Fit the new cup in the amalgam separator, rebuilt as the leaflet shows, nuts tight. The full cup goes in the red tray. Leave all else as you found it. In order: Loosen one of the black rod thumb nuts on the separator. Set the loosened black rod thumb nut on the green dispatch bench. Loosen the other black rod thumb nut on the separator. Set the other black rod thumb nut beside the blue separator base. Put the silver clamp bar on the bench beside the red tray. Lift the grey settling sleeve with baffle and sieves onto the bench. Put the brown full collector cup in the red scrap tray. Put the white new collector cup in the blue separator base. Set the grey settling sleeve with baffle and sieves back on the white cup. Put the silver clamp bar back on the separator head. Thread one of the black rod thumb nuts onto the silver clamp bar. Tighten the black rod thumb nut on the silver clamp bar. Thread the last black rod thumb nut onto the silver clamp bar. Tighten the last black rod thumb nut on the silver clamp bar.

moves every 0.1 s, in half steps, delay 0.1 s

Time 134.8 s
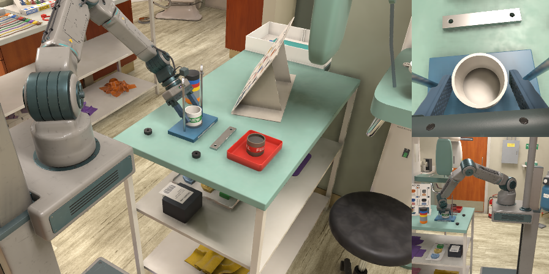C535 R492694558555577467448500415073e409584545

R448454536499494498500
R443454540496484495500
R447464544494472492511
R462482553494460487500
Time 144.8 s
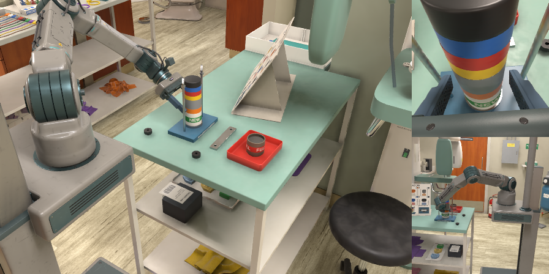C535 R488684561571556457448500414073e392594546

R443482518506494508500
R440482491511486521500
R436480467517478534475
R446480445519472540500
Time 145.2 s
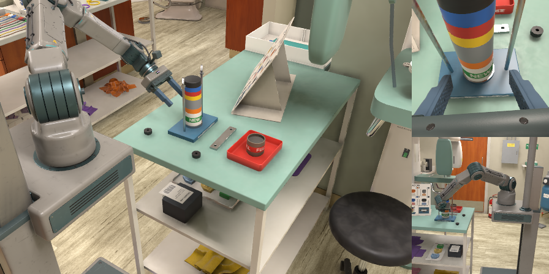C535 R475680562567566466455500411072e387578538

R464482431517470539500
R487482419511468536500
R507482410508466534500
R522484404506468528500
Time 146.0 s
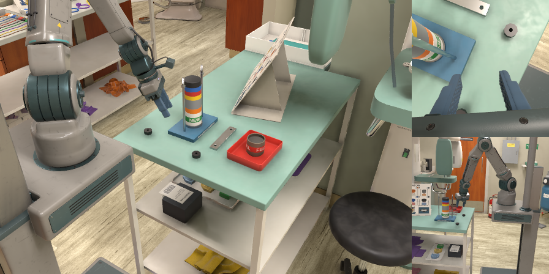C535 R475673527537593500500500400048e419539510

R533498449497474514500
R533500460497476514500
R534500463497476514500
R540504476498474512500
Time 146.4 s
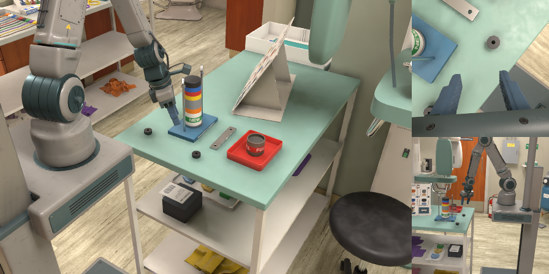C535 R481672517528596504517499402048e434535500

R542510486496470511500e581506446
R543512493497470512500e578512449
R548516499495466513500e586522448
R564526518493454514500e604540453
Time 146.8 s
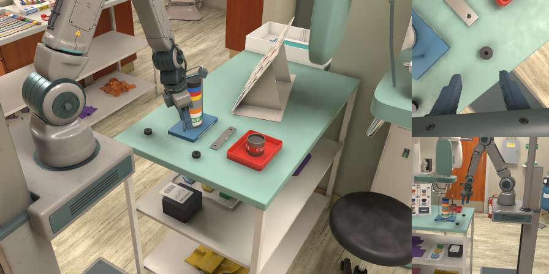C535 R490674514519598507538499407048e452535488

R576536539491446515500e612560467
R576540555491446515500e603572486
R567540560490450511500e587574504
R557536561492458508500e568572516
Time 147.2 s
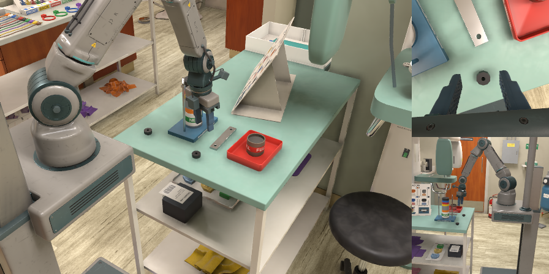C535 R506682523504600504572500430048e478551482

R547530554493466505500
R531520537494476502500
R518512521498486501500
R507504510
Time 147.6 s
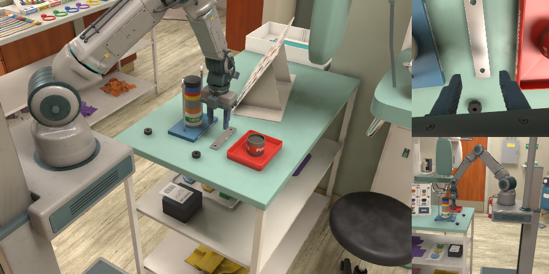C535 R514687533500600500585500448048e486560485

hold
hold
hold
R503508503
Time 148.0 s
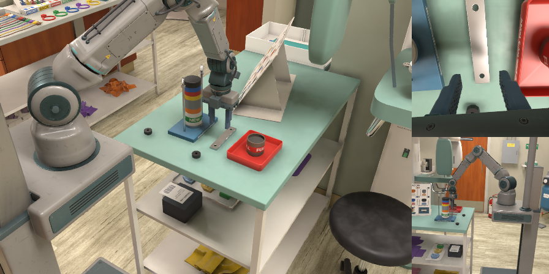C535 R515688533500600500586500449048e486561485

R505518507
R508534514
R512544519
R512552519
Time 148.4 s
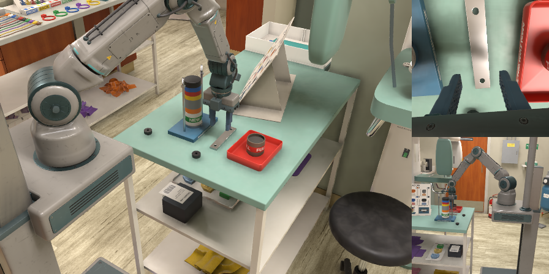C535 R516693535500600500586500449048e488566489

R509550516
R503544507
R501536502
R500524500
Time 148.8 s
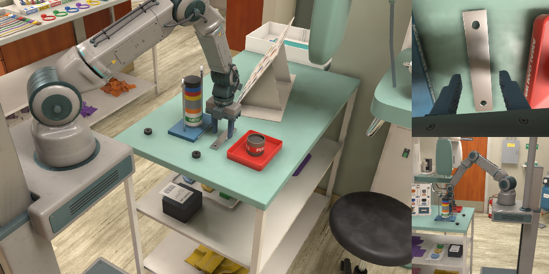C535 R518703538500600500586500449048e491574493

R500516500
R500508500
hold
hold
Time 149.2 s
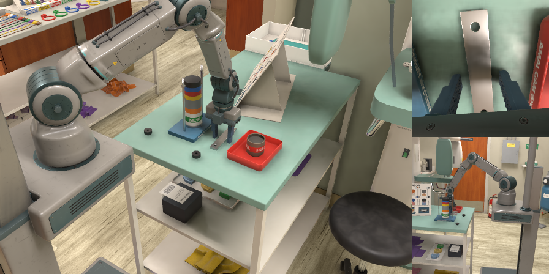C535 R518706538500600500586500449048e492575494

R499500498500500500467
hold
hold
hold
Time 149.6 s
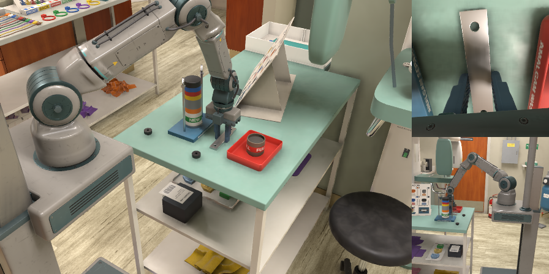C535 R518706538500600500586500449027e492575494

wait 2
R500488500
R500474500
R502450499
R505428496
R508410494e480446463
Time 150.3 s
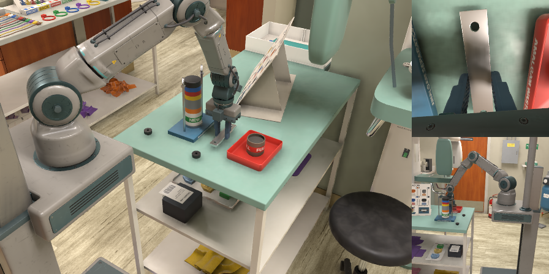C535 R518698538500600500586500449027e489568491

R509400492498500501500e477444457
R505396491
R500398496
R487400501
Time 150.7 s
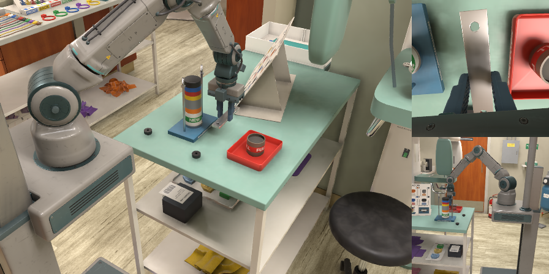C535 R519677536500600500586500449027e483556482

R475402508
R461408517
R450414521
R442420527
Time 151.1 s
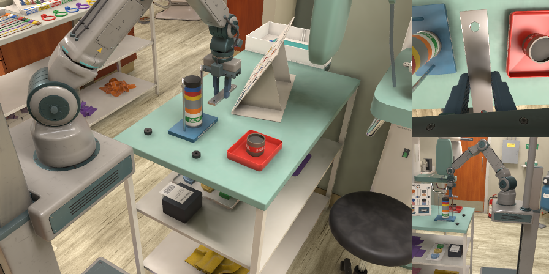C535 R513657538500600500586500449027e472545479

R436424529
R430434534e451466497
R424444537e454472500
R422466540500502500500e461480510
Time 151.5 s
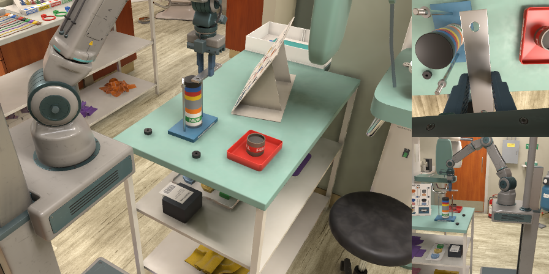C535 R499642545500600500586500449027e461537479

R419488544
R429516542
R443534535
R462536523
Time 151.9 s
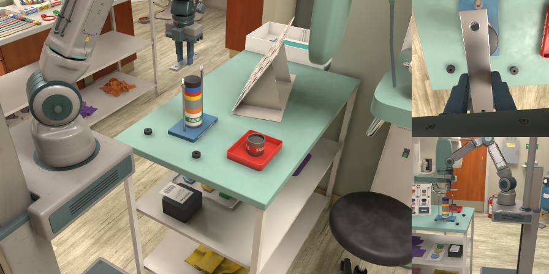C535 R483641553500600499585499448027e457537484

R480524513
R491512504
hold
hold
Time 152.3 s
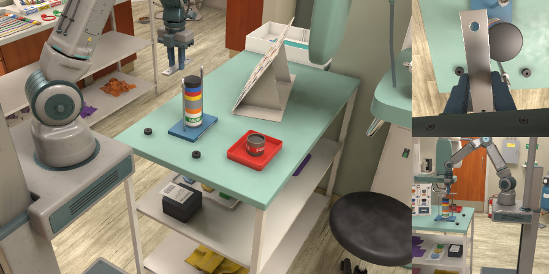C535 R479646556500600500585500448027e457538486

R500498500
hold
R507500501
R515500500
R528500499
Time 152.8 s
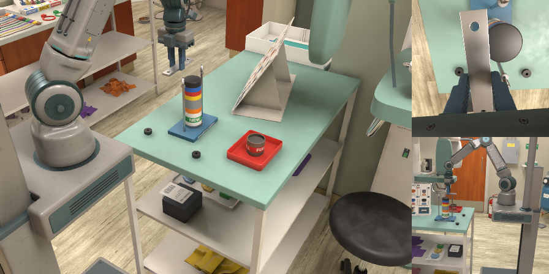C535 R480646556500600500585500448027e458538486

R539500500
R545500503
R542502502
R529504501
